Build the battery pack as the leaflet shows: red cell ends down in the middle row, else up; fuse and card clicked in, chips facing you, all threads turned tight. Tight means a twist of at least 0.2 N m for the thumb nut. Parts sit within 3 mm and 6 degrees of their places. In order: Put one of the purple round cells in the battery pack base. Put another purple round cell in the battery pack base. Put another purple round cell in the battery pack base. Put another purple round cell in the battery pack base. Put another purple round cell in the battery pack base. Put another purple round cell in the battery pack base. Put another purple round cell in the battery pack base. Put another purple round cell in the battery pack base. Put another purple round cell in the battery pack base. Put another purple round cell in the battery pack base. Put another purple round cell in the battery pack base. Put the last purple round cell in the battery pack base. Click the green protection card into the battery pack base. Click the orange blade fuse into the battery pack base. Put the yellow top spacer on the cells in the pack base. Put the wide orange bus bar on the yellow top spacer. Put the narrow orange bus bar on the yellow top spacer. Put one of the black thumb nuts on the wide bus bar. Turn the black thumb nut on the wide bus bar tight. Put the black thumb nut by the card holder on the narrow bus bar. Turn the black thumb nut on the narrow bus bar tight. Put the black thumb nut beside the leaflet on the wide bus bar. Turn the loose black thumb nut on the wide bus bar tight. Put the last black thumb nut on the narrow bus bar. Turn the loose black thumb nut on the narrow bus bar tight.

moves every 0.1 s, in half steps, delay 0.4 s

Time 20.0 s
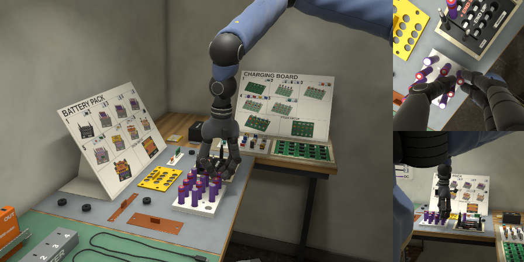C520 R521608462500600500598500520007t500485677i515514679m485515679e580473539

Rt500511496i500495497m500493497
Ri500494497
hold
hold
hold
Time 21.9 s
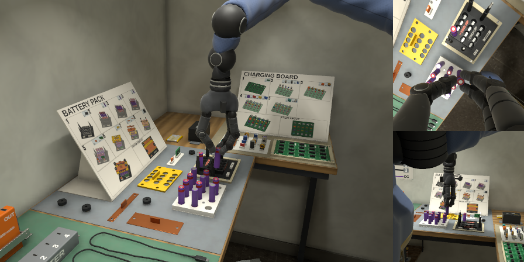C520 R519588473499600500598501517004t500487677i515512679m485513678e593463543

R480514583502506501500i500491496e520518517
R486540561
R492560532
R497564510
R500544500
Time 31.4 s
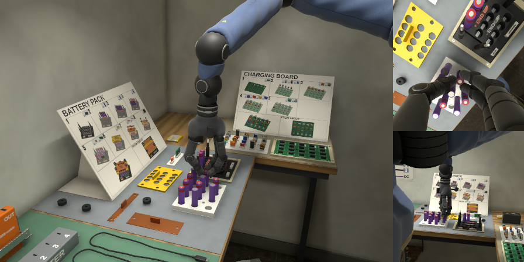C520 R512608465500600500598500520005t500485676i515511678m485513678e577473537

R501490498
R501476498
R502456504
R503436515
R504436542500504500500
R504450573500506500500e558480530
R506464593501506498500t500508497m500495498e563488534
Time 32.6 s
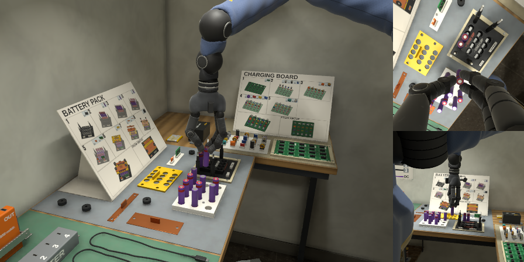C520 R512592483500600500599500516005t500485676i515511678m485513678e594465545

R503518549t500507497i500494497m500494497
R502546525t500507498i500494498m500495498e499524507
R501556506
R498542499i500495498
R501520498t500507497i500494497
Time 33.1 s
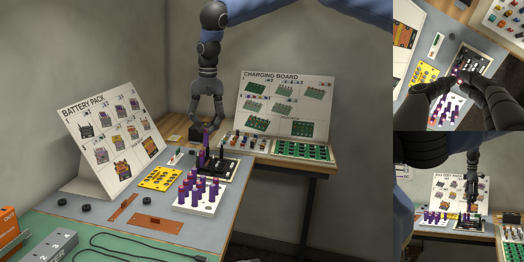C520 R512588507500600499599500510005t500485676i515511678m485513678e606467552

R503506497
Rt500506498i500495498
hold
hold
hold
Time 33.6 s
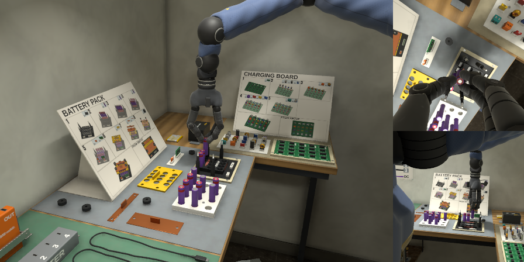C520 R513599509500600500599500510005t500485676i515511678m485513678e604471552

hold
hold
R495506496
R491514495
R491520495
R495518496
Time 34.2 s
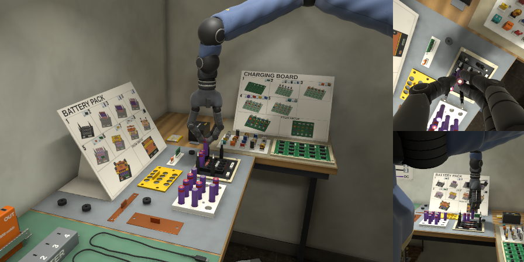C520 R512599509500600500599500510005t500485677i515511678m485513678e604471552

R500516497
R503514497
R503514497
R501514498
hold
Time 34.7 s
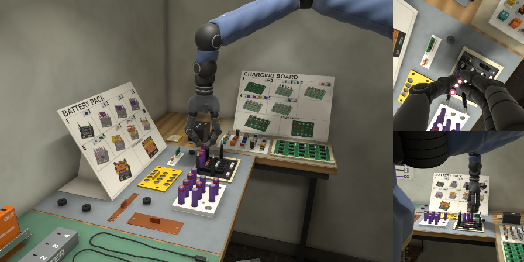C520 R510604508500600500599500510005t500485677i515511678m485513678e601474551

hold
hold
hold
Rt500505498i500496499m500497499
Rt500502500i500499500m500499500
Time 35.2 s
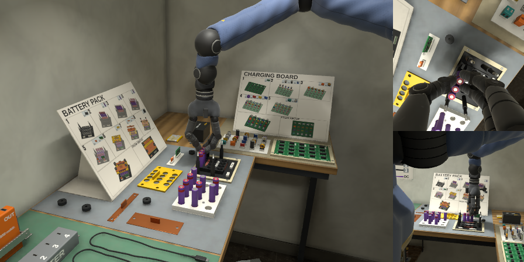C520 R511607508500600500599500510005t500485677i515511678m485513678e600476551

Rt500499500i500501500m500501500
Rt500498500i500502500m500502500
Rt500496500i500503500m500503500
Rt500496500i500504500m500504500
Ri500508500m500505500
hold
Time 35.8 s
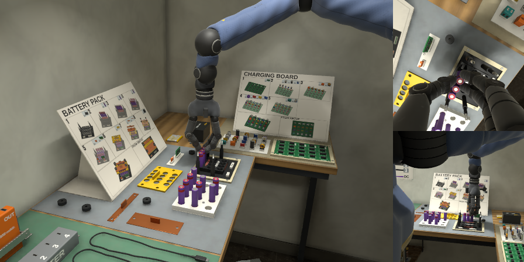C520 R511607508500600500599500510007t500484677i515512679m485514678e600476551

Ri500504500m500502500
Ri500501500
hold
hold
R501494496
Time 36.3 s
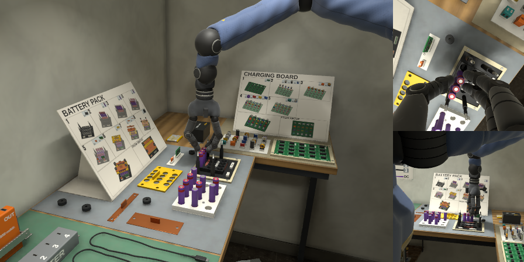C520 R511607508500600500599500510018t500480677i515520679m485520678e600476552

R502482494501500498500i500499500
R503466487e497484495
R505454460500498500500e495474491
R511452431500496500500e486476486
R514466405500496500500e473482480
R516484393500494500500e460492477
R516494388498494499500e452494473
R514496389498494499500e451496472
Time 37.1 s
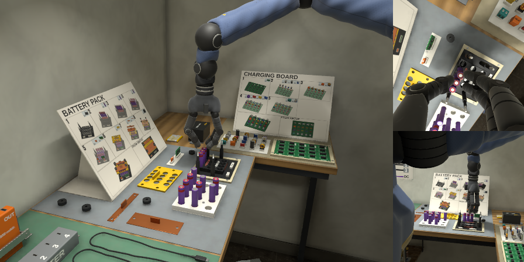C520 R511600503500600500599500511018t500480677i515519678m485520678e599470549

R514496389498494499500e447496466
R516494388500494500500e444496464
R515496398500494500500e447496464
R513502412e453502469
R509510440497496500500e468508479
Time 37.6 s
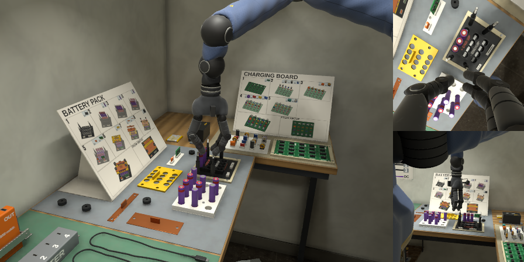C520 R515597475500600501599500516018t500480677i515519678m485520678e586467541

R505514465
R503510487
hold
hold
hold
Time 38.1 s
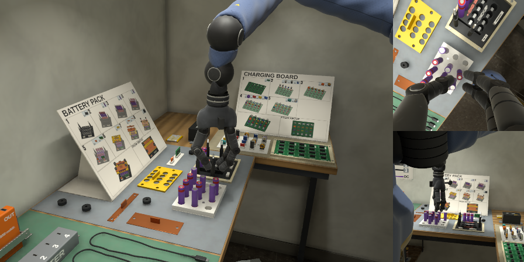C520 R518598454500600501598500520018t500480677i515519678m485520678e575466533

hold
hold
hold
R501508498
R501520498
R501528498
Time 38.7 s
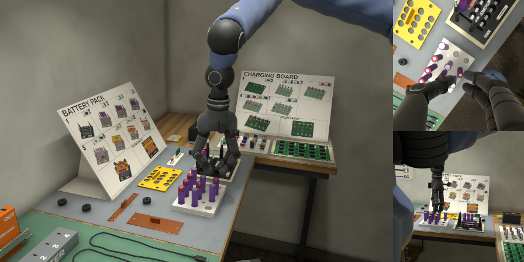C520 R518599453500600500598500520018t500480677i515519678m485520678e575467533

R501530498
R501526498
R501516498
R501506498
hold
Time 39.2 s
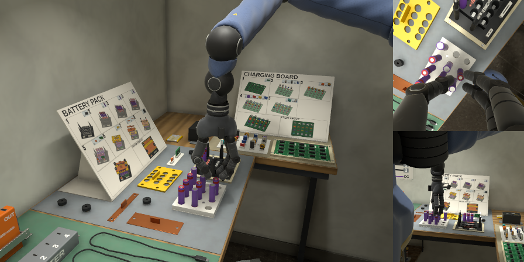C520 R518605453500600500598500520018t500480677i515519678m485520678e573471533

hold
Rt500505500i500495500m500496500
Rt500506500i500494500m500495500
Rt500506500i500494500m500495500
Rt500506500i500494500m500495500
Rt500501500i500494500m500499500
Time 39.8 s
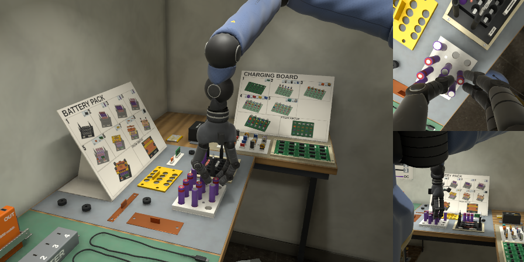C520 R518608453500600500598500520018t500480677i515519678m485520678e572473533

Rt500500499i500493499
Rt500505498i500496498m500497499
Rt500510496i500496497m500494498
Ri500494497m500494498
hold
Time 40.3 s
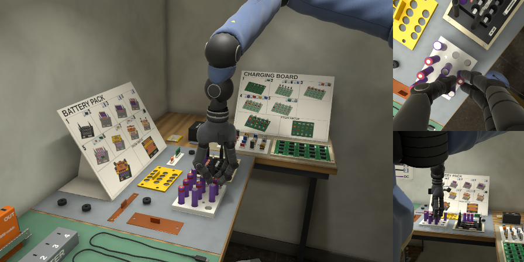C520 R518608453500600500598500520007t500485678i515513679m485515679e572473533

Ri500492497m500494498
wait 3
R501494498t500508497m500493498
R501482498t500509497
R500466503
R500442518500504500500m500493497e529466509
R501424540501506498500
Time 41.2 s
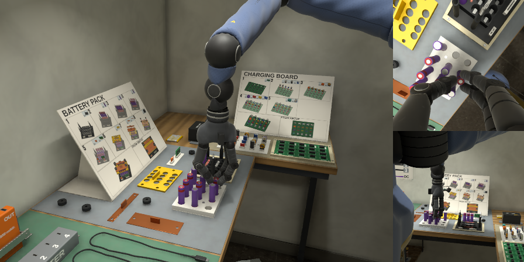C520 R518608453500600500598500520005t500487677i515512679m485514678e572473533

R499426564501508498500t500509496i500491497
R496438583500510500500t500510496m500492497
R497454594500510500500i500491496e570490541
R496464598500512500500e567492535
R494470597501512498500
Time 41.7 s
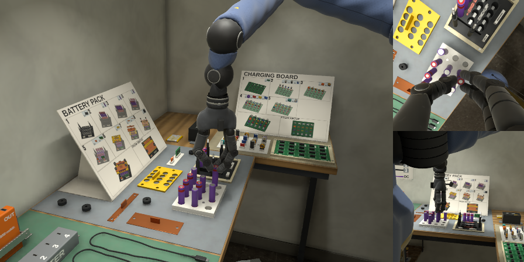C520 R518595459500600500598500517004t500487677i515512679m485514678e582464537

R495470600503512500500
R495476600503512500500
R496484601503512500500e546512526
R496508596500512500500e536520522
R496536586502510501500e523530519
